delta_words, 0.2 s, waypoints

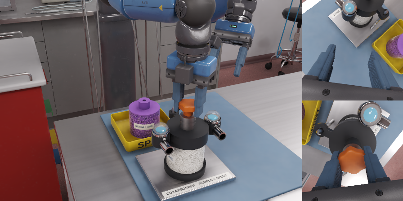R 84 361 617, 0 100 0, 87 0 -49, 39. L 191 332 766, -27 84 -48, -88 0 48, 59. Base. Camera 555, 0 49 87, 100 0 0

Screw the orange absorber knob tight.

R right 0 cw 28 close 11 L right 0 B500500500
